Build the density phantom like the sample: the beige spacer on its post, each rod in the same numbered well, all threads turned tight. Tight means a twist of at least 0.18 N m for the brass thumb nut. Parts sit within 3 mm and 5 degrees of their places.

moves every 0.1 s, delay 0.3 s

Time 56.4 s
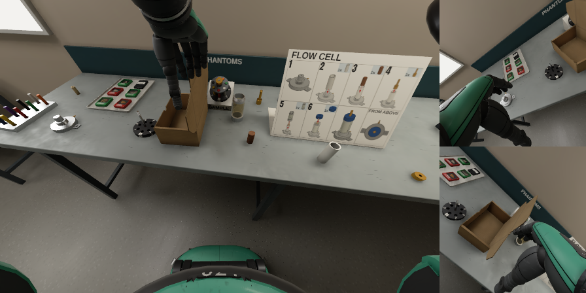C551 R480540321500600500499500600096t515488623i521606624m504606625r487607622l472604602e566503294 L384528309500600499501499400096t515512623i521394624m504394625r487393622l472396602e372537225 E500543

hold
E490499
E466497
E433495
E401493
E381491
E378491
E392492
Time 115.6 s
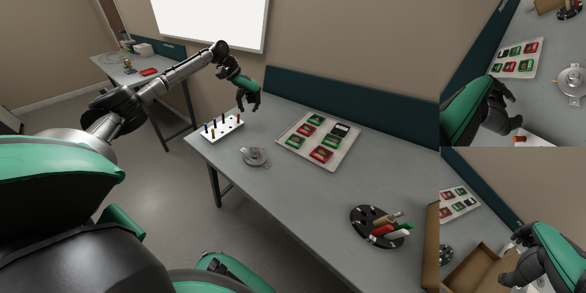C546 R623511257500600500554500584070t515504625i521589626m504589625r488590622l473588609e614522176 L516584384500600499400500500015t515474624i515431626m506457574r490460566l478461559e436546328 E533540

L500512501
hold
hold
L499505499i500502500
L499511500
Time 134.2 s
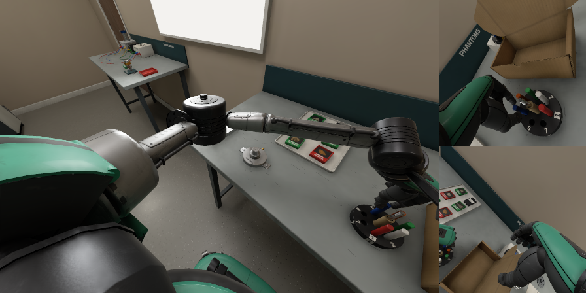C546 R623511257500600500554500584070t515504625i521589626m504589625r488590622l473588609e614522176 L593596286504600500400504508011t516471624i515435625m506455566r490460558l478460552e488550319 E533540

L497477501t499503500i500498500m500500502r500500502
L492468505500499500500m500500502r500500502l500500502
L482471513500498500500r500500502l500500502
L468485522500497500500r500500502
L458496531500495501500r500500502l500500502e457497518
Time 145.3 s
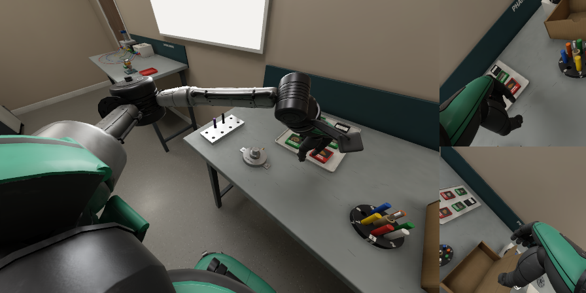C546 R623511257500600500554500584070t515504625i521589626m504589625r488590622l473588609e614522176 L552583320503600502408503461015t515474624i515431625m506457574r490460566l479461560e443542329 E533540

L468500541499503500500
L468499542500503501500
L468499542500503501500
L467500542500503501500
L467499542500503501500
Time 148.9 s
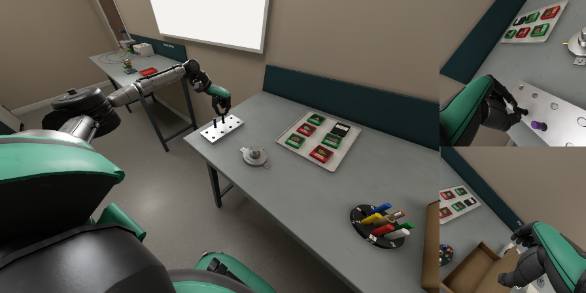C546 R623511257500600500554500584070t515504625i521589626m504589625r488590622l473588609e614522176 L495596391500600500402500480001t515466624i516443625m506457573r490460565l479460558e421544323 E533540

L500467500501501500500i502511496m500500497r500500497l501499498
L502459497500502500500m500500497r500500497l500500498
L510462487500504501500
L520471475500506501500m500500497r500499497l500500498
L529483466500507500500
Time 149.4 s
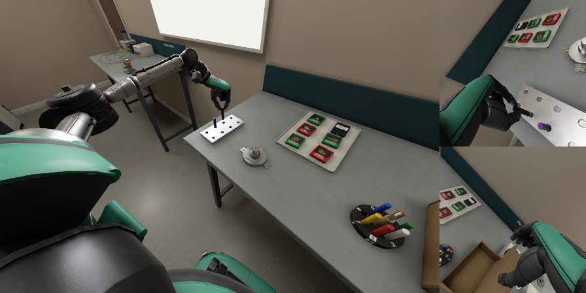C546 R623511257500600500554500584070t515504625i521589626m504589625r488590622l473588609e614522176 L496583391500600500402500481000t515465624i516443625m506456568r490460560l479460554e421541323 E533540

L534494461500507500500m500500497l500499498e502497501
L535500458500506500500t502489497m500500497r499499499e502498501
L535500458500506500500e505499502
L535501459499507500500m500499499r499499499l500499499
L535500459499507500500
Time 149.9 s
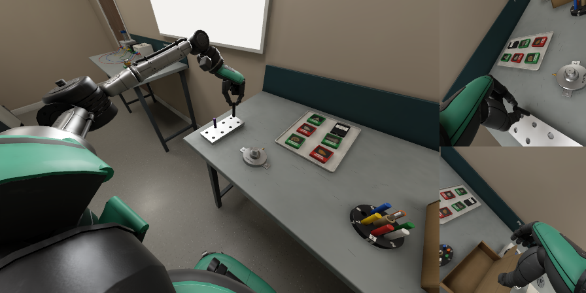C546 R623511257500600500554500584070t515504625i521589626m504589625r488590622l473588609e614522176 L511575373500600501400500493000t515465624i516443625m507456564r490459557l478459552e422538324 E533540

L535500459500506500500
L535500459500506500500
L535500459500506500500e521499507
L535500459500507500500e523498507
L535499459500507499500e525499506
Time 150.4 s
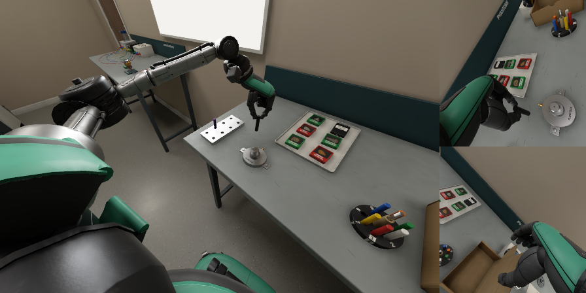C546 R623511257500600500554500584070t515504625i521589626m504589625r488590622l473588609e614522176 L531576350499600500400499505001t516465624i516443625m507455563r490458556l478458551e430540327 E533540

L535500459500506499500e527500505
L535500459500506500500e532498505
L535500459500506500500
L535500459500506500500
L535499459500507500500
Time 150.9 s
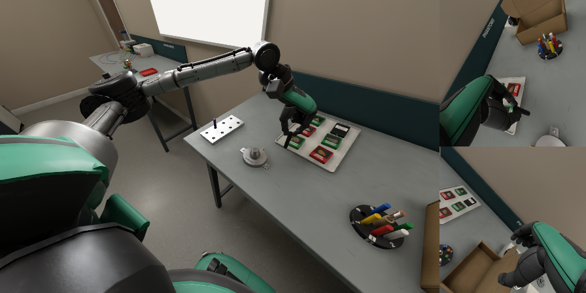C546 R623511257500600500554500584070t515504625i521589626m504589625r488590622l473588609e615522176 L553576326500600501402499519001t516465624i516443625m507455563r490458556l478458551e445538330 E533540

L535500459500507499500
L535500459500506499500e540497494
L534500458499506500500e540496492
L534500459500506500500e541497489
L534503460500507499500e541500486
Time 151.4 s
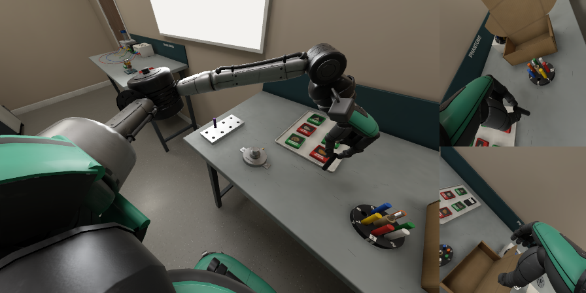C546 R623511257500600500554500584070t515504625i521589626m504589625r488590622l473588609e614522176 L572576303500600500405499531001t516465624i516443625m507455563r490458556l478458551e466538329 E533540

L532506464500507499500
L520519476500505500500
L509530489500503499500
L502531498500502499500
L500525501
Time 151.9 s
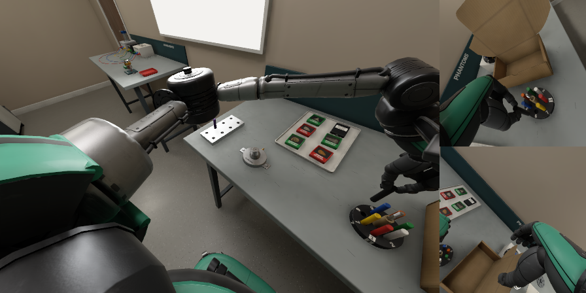C546 R623511257500600500554500584070t515504625i521589626m504589625r488590622l473588609e614522176 L587582286499600500409499541001t516465624i517443625m507455563r490458556l478458551e486539322 E533540

L500513501
L500504500
hold
hold
L500505501499500500500
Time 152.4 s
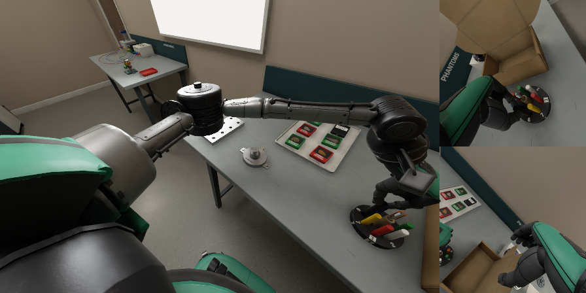C546 R623511257500600500554500584070t515504625i521589626m504589625r488590622l473588609e614522176 L588591285500600501409500542001t516465624i517443625m507455563r490458556l478458551e487545321 E533540

L501510501
L501512501499500500500
L500511500t502491497i501508497r500499500
L500507500t500497499i500503499
L500503500t500501500i500499500r500501500
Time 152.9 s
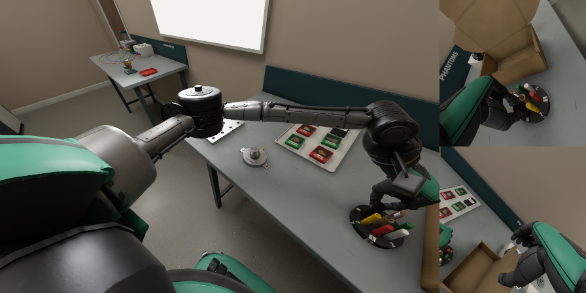C546 R623511257500600500554500584070t515504625i521589626m504589625r488590622l473588609e614522176 L588595286500600499409500542001t516465624i517443625m507455563r490458556l478458551e487547321 E533540

Lt500501500i500499500r500501500
Lt500502500i500498500
Lt500502500i500498500
Lt500505500i500495500m500500502r500500501l500501501
Lt500504500i499495500m500501505r500502503
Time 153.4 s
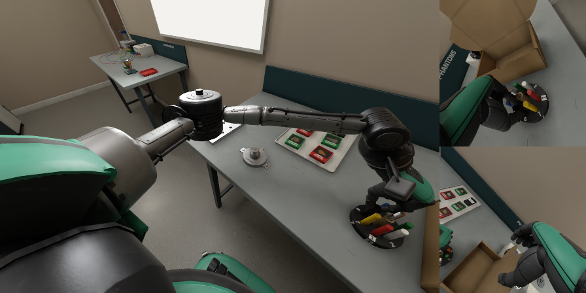C546 R623511257500600500554500584070t515504625i521589626m504589625r488590622l473588609e614522176 L588597286500600499409500542004t516467624i516441625m507455563r490459556l478458551e487548321 E533540

Lm500501503r500501506l501502505
L500496500i499498500m500502505r500501504l501501504
L499487500m500502504r500500503l501502503e500491502
L499476500m500501504r500500502l501501503e500486503
L499463499r500500502e501482502
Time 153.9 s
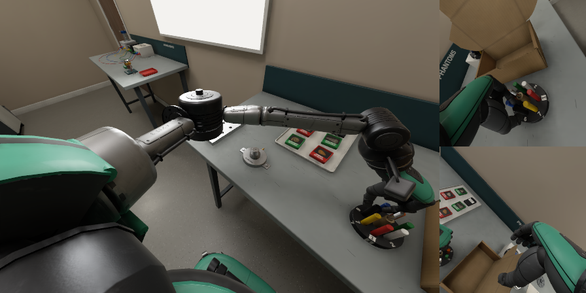C546 R623511257500600500554500584070t515504625i521589626m504589625r488590622l473588609e614522176 L588596286500600499409500542010t515471624i515435625m507457568r490460561l478460555e487548321 E533540

L499453500m500500502r500500502e502478501
L498448503m500499502r500500502l500500501e501476501
L495448509500497500500r500500502l500500501e498476502
L492449517500490500500e492474504
L490452523500484500500m499499501l500499501e487472505
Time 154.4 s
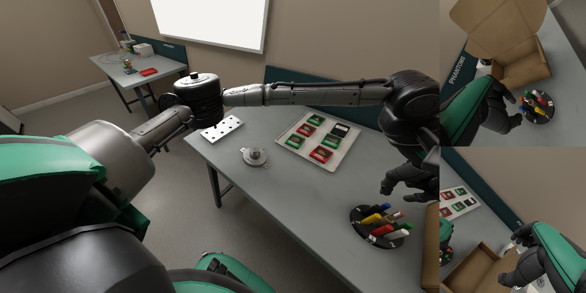C546 R623511257500600500554500584070t515504625i521589626m504589625r488590622l473588609e614522176 L587573287500600499409500542010t515471624i515435625m507458573r490460565l479462558e487537322 E533540

L489454527500482500500
L488455529500482500500
L488455530500483501500
L488456531500483501500
L488456530500483500500
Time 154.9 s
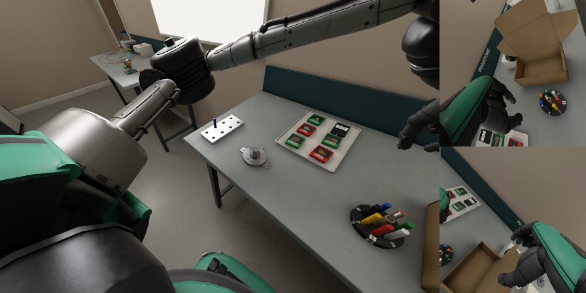C546 R623511257500600500554500584070t515504625i521589626m504589625r488590622l473588609e614522176 L582547301501600499401501513011t515471624i515435625m506457574r490460566l479461559e480524324 E533540

L488456530501482500500e491473495
L488455530501482500500
L488455530500483500500
L489455529500483500500
L489456529501483500500
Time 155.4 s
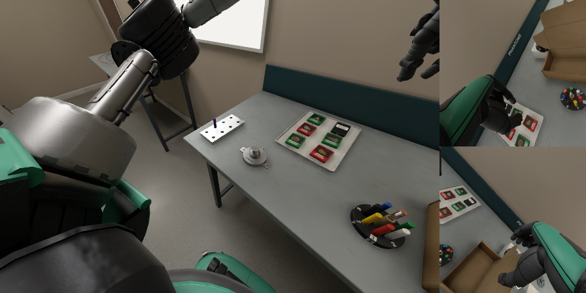C547 R623510257500600500554500584070t515504625i521589626m504589625r488590622l473588609e614522176 L575521318501600499402500480011t515471624i515435625m506457574r490460566l479461559e475509322 E533540

L488456529501483500500
L489461526500484501500e505475484
L492470520500488501500
L495480513501492500500
L498493506
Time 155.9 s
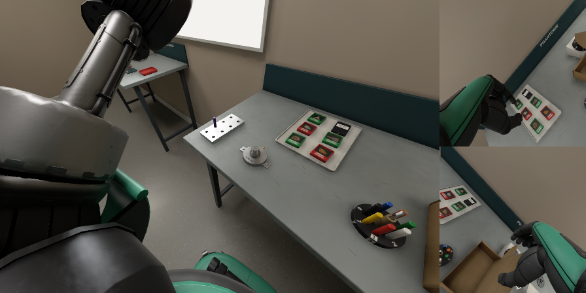C546 R623511257500600500554500584070t515504625i521589626m504589625r488590622l473588609e614522176 L569501332500600499412500453011t515471624i515435625m506457574r490460566l479461559e477497315 E533540

hold
hold
hold
B500499499
B499493493
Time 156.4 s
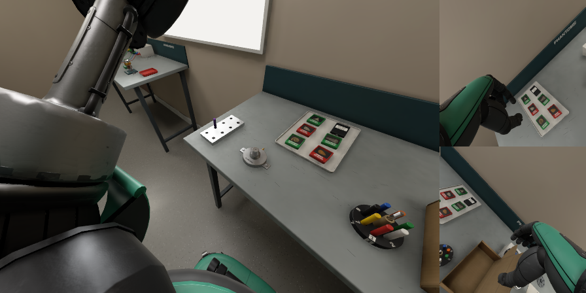C546 R623511257500600500554500584070t515504625i521589626m504589625r488590622l473588609e614522176 L568496336500600500415500447011t515471624i515435625m506457574r490460566l479461559e478495313 E533540

B498483483
B496474474
B495466466
B494459459
B493454455
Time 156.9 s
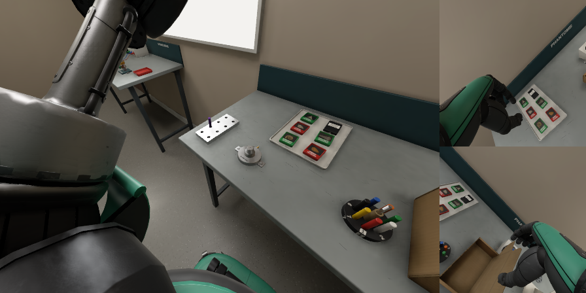C547 R623511258501600500554500584070t515504625i521589626m504589625r488590622l473588609e616522175 L568496336501600499415500447011t515471624i515435625m506457574r490460566l479461559e479495312 E533540

L500499499 B492452452
B492452451
B493454453
B493457457
B494462462
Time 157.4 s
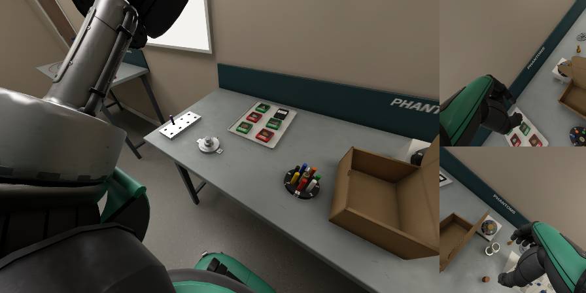C546 R623511257500600500554500584070t515504625i521589626m504589625r488590622l473588609e614522176 L568496336500600500415500447011t515471624i515435625m506457574r490460566l479461559e478495313 E533540

B496469468
B497478477
B498487487
B500494493
B504490488
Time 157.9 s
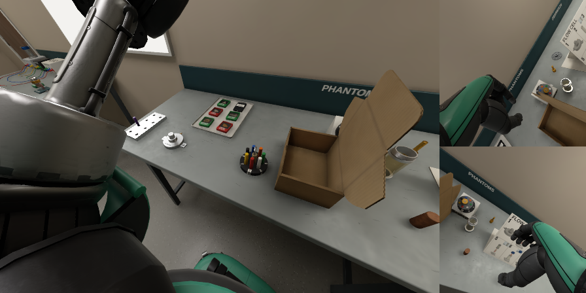C546 R623512257500600501554500584070t515504625i521589626m504589625r488590622l473588609e613522177 L568496336500600500415500447011t515471624i515435625m506457574r490460566l479461559e477495314 E533540

B507477475
B510463460
B513452448
B514444440
B514441437
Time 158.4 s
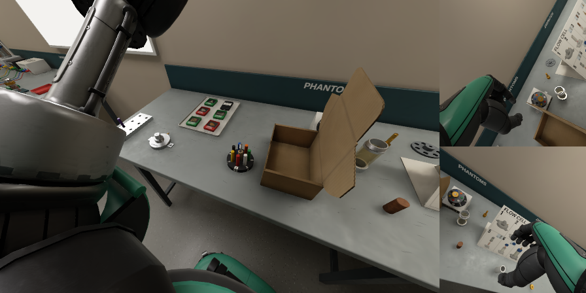C547 R623511258501600500554500584070t515504625i521589626m504589625r488590622l473588609e614522178 L568496336501600499415501447011t515471624i515435625m506457574r490460566l479461559e475495312 E533540

B514443438
B514448443
B512455451
B509466462
B506479475
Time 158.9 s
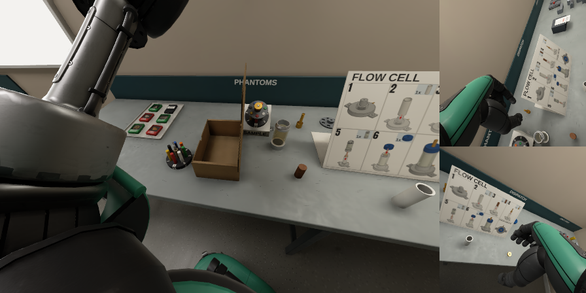C546 R623511257500600500554500584070t515504625i521589626m504589625r488590622l473588609e614522176 L568496336500600500415500447011t515471624i515435625m506457574r490460566l479461559e478495313 E533540

B503491489
B505495492
B512491483
B521483470
B527475459
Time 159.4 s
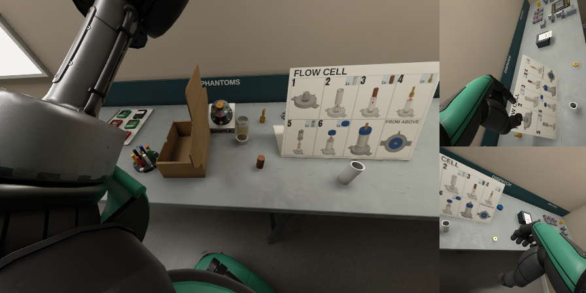C546 R623511257500600500554500584070t515504625i521589626m504589625r488590622l473588609e615522176 L568496336500600500415500447011t515471624i515435625m506457574r490460566l479461559e479495313 E533540

B532470452
B534468448
B534469448
B532471451
B529474456
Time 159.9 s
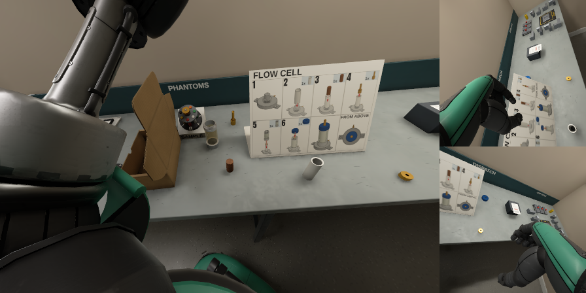C546 R623512257500600500554500584070t515504625i521589626m504589625r488590622l473588609e612522177 L568497336500600500415500447011t515471624i515435625m506457574r490460566l479461559e473495312 E533540

B523479464
B516485474
B509493487
hold
hold
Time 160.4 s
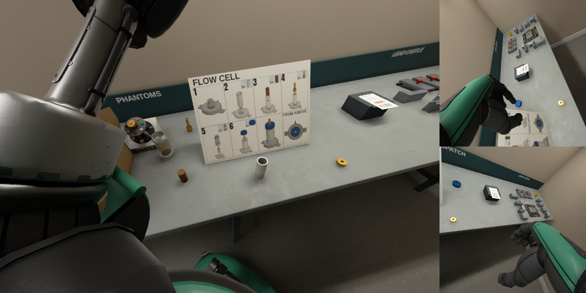C546 R623512257499600500554500584070t515504625i521589626m504589625r488590622l473588609e612522176 L568497336499600500415499447011t515471624i515435625m506457574r490460566l479461559e476495312 E533540

hold
hold
hold
hold
hold
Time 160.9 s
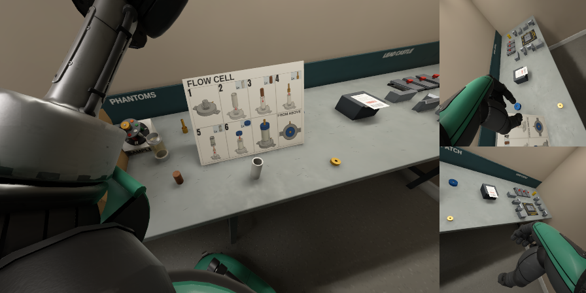C546 R623511258500600500554500584070t515504625i521589626m504589625r488590622l473588609e615522176 L568496336500600500415500447011t515471624i515435625m506457574r490460566l479461559e479495313 E533540

hold
hold
hold
Lt500502501i500497501m500500502
Lt499511502i500487502m500498513
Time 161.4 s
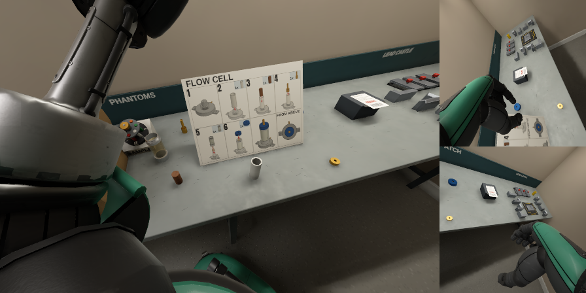C546 R623511257500600500554500584070t515504625i521589626m504589625r488590622l473588609e615522176 L568496336500600500415500447011t515471624i515435625m506457574r490460566l479461559e478495313 E533540

Lt499525502i504473502m499488534
Lt500533499i504471499m499458546
Lt501529497i507475496m500446535
Li506486497m502453514
Lt500507498m501475501
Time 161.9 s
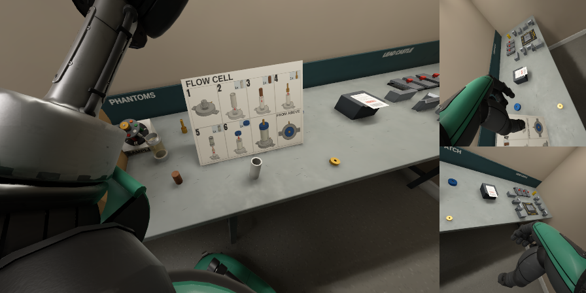C546 R623511257500600500554500584070t515504625i521589626m504589625r488590622l473588609e614522176 L568496336500600500415500447068t515501626i519404627m505430620r490460566l479461559e478495313 E533540

hold
hold
hold
hold
Rt500498500i500503500m500502500r500497500
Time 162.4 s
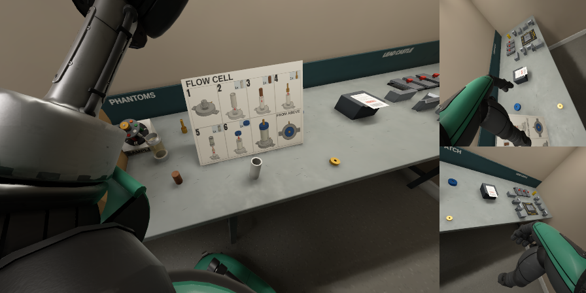C546 R623511257500600500554500584070t515504625i521589626m504589625r488590622l473588609e614522176 L568496336500600500415500447096t515512623i524396625m506394625r490460566l479461559e478495313 E533540

Rt500492500i501509500m501507500r500481494l501492502
Rt501487499i502513499m501513500r501457476l504464495
Rt501487498i502512499m502514500r502458457l507450471
Rm501510500r503475457l505465450
Rt500496499l501490462
Rl499502482
Rl500501496
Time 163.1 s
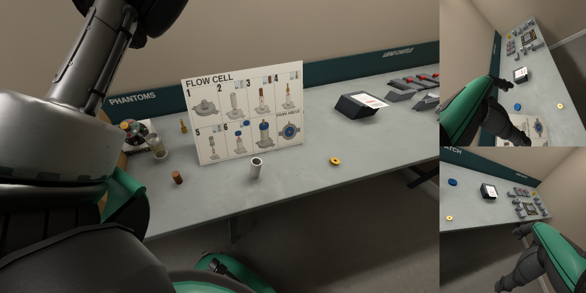C546 R623511257500600500554500584096t515489623i523605625m506605626r490541579l480536580e614522176 L568496336500600500415500447096t515512623i524396625m506394625r490460566l479461559e478495313 E533540

Rr500500498l501500498
Rr500500498l501500498
Rr500500498
Rr500500498
R499501501t500508502i501498501m500497500r500500498l500501499 L498500501t500493501i500503500m500503500
R496507507t500513502i501492501m500492500 L491502507500502500500t500487501i500508500m500509500
R493515516t500515501i500489500m500489500 L482505514500504500500t500485501i500510500m500512500
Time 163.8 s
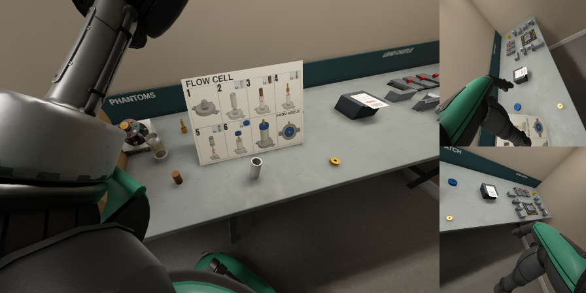C546 R623511257500600500554500584096t515488623i523604625m506606626r490540568l479538561e614522176 L568496336500600500415500447096t515512623i524396625m506394625r490460566l479461559e478495313 E533540

R488525527500499500500t500511500i500490500m500489500 L471509524500505500500t500487500i500508499m500512500
R485533534t500509499i500491499m501489499 L463512531500507500500t500487500i500509499m500512500
R483536537t500511500i500490500m501488500 L459513534500508500500t500487500i500512500m500512500
R483536537500499500500t500506500i500489500m500488500 L459513533500508500500t500493500i500512500m500512500e468515514
R484536536t500505500i500495500m500494500 L459513532500508500500t500496500i500511500m500511500e469515511
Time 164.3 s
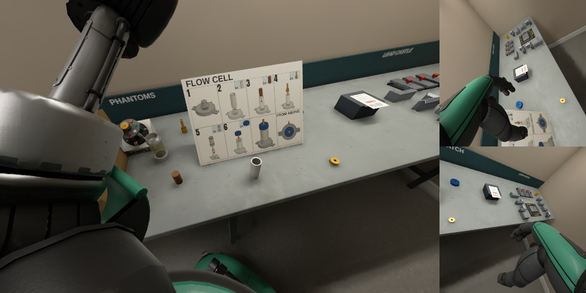C546 R619522268500600500553500585069t515506625i524589626m506591625r490540567l479539560e615523179 L557500345500600500411500453067t515492624i524410625m506410625r490460566l479461559e468500320 E533540

R484536536t500503500i500495500m500495500 L459513532500508500500t500497500i500505500m500505500e473514509
R484537537501499500500m500496500 L459513533500508500500i500504500m500504500e477513507
R483537537t500502500m500498500r500500499 L459513534500508500500t500497500e479513505
R483537537500499500500t500511499i500494499m500494499r500500497l500500498 L459514534500508501500i500502500e482510503
R484537536t500502500i500499500m500499500r500500499l500500499 L459513533500508501500t500499500e485508501
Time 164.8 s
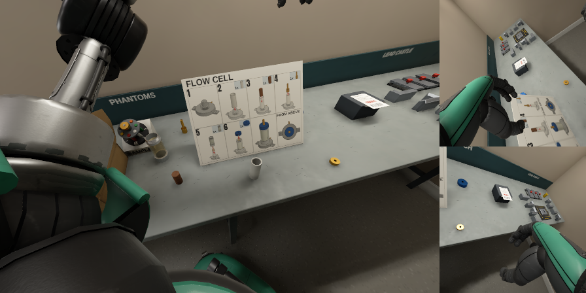C546 R610542288500600500552500585049t515515625i524578626m506579625r490540567l479539560e618525190 L534508363501600500405501467043t515483624i524424625m506424625r490460566l479461559e451509326 E533540

R485538535501498500500t500498500i500501500m500501500r500500501l500500501 L460514533500508500500t500499500e490507502
R485539535501497500500i500503500l500500501 L460513533500508500500e494505501
R486539534501496499500 L460512532500508500500i500499500e498502500
R486541533500495499500 L460516532500508500500e504501501
R486540533501495500500e494511528 L462520530500508500500e506499501
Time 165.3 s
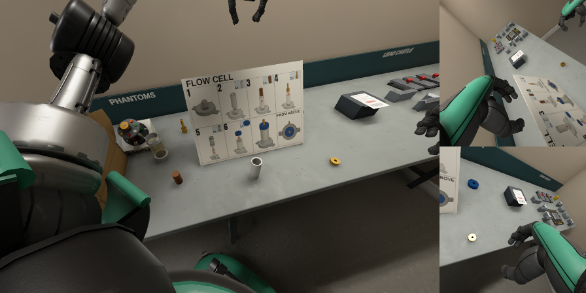C546 R600565310499600500549501587046t515516624i524577625m506577625r490540566l478539559e618529207 L509516383500600500401500484040t515481624i524426625m506426625r490460566l479461559e444513327 E533540

R487541531501494500500 L465526527500508501500
R489538526501495500500 L471531521501508501500
R491536520501496500500 L478535515501507501500
R495531513 L483538510501505500500
R498527506500499499500 L487540506500505500500
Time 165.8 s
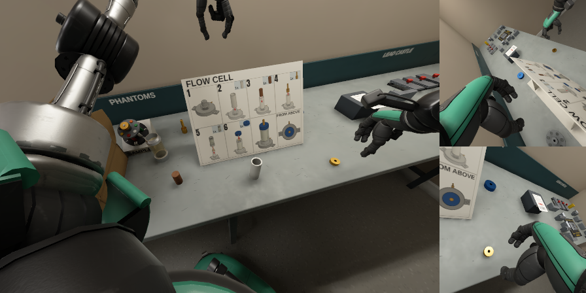C546 R593585325500600499540501591047t515516624i524577625m506578625r490540566l478539559e615536222 L491529396500600500400500497040t515481624i524425625m506426625r490460566l479461559e447515327 E533540

R499523502 L488541504500505500500
R500519500 L489542504500505500500
R501512499 L490543504500504500500
L490542503500504500500
L490542503500505500500e494515499
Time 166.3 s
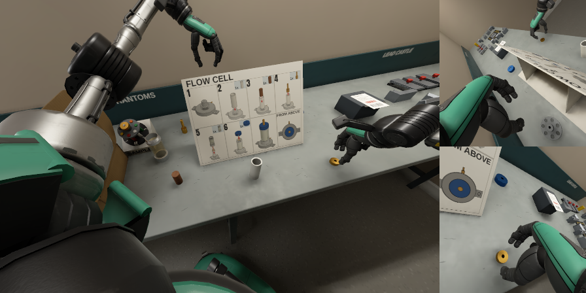C546 R592600329500600500538500592047t515516624i524577625m506578625r490540566l478539559e613542226 L483553400500600500400500508040t515481624i524425625m506426625r490460566l479461559e441526329 E533540

L491541503500505500500
R500499500 L493537502
L497533501500501499500
L499529500500499499500
L500527500500498500500
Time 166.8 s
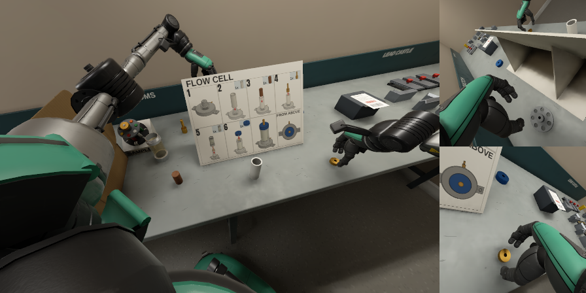C546 R592601329500600500538500592047t515516624i524577625m506578625r490540566l478539559e613543226 L478573401500600500401500515040t515481624i524425625m506426625r490460566l479461559e438535329 E533540

L501526499500497500500
L503526499500497500500
L503526499500497500500
L502525499
L502523499500498500500
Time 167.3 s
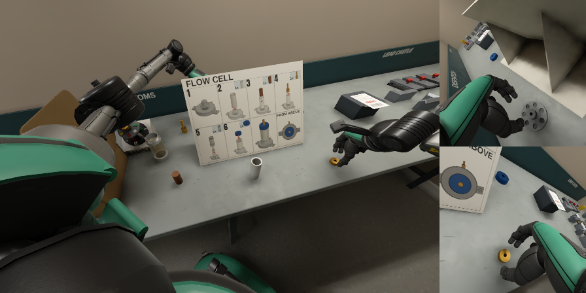C546 R592601329500600500538500592047t515516624i524577625m506578625r490540566l478539559e613543226 L479589401500600500401500512040t515481624i524425625m506426625r490460566l479461559e435543328 E533540

L502519499501498500500
L501511499
L499503500500499500500
hold
hold
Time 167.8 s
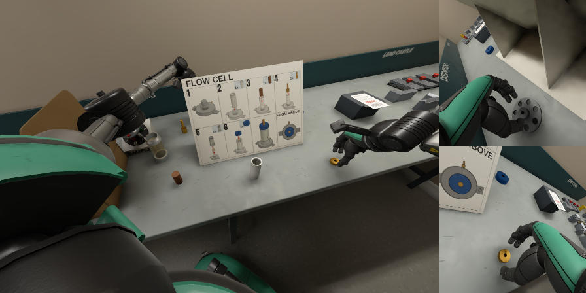C546 R592601329500600500538500592047t515516624i524577625m506578625r490540566l478539559e613543226 L480600401500600500400500508040t515481624i524425625m506426625r490460566l479461559e434548327 E533540

R501508502t500503500i500498500m500497500 L500508501t500498500i500502500m500502500
R502515503t500505500i500499500m500499500r500500499 L499517503t500496500
R501517503t500510499i500496500m500496500r500500498l501500498 L499520503t500498500
R501513501t500501500i500499500m500499500r500500499l501500500 L500518502t500496500i500502500m500502500
R500508500t500506499i500496500m500496499r500500499l500500499 L500510500t500501500i500501500m501500500
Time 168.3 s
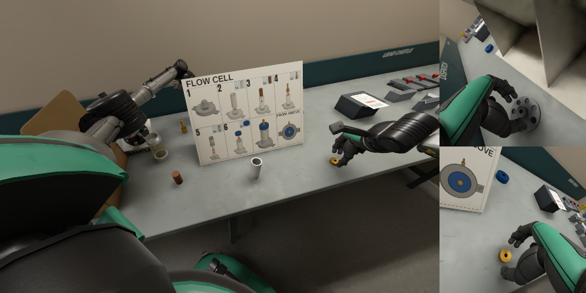C546 R592604330500600500538500592043t515518624i524576625m506576625r490540566l478539559e612544227 L479603401500600500400500508037t515479624i524427625m506427625r490460566l479461559e436549327 E533540

Rt500496500i500500501m500500501r500500501l500500501 Lt500501500
Ri500501500m500501500 L500499500m500499500
Rt500500501i500497500m500498501 Lt500497500i500502500m500503500
Rt500503501i500494500m500495500 L500500500t500495500i500505500m500505500
Rt500504500i500495500m500495500 Lt500495500m500505500
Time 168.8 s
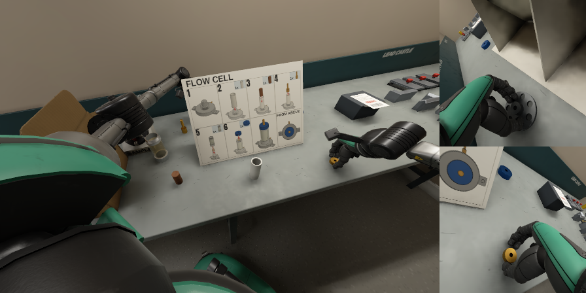C546 R592608330500600500538500592038t515521624i524574626m506574625r490540566l479539559e612546227 L479608402500600500400500508035t515478624i524428625m507428625r490460566l479461559e438550328 E533540

R500500499t500506500i500494500m500494500 Lt500495500i500505500m500505500
Ri500494500m500495500 Lt500496500i500505500m500505500
Rt500505500i500494500m500495500 Lt500496500i500505500m500505500
Rt500502499i500498499m500499499 Lt500501500i500505500m500505500
Rt500509497i499496498m500497498r500500499l500500499 Lt500496499i500502499m500502499
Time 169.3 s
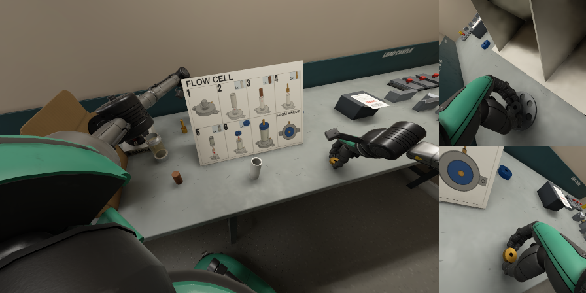C546 R592608330500600500538500592026t515526625i524567626m506567626r490540566l479539559e612546227 L479608402500600500400500508022t515472624i524435625m506435625r490460566l479461559e438550327 E533540

Rt501515496i499494498m500494497r500500497l500500497 Lt501488497i499503499m500503498r500499498l500500498
Rt501518495i499491498m499492497l501500497 Lt502481494i499505498m499505497r500500497
Rr500500497 Li499507498m499507497r500500497l501500497
Rr500500497l501501498 Lt501483495i499509497m500509497r500500497
Rl501501498 Lt501485496i498510497r500500497l501499498
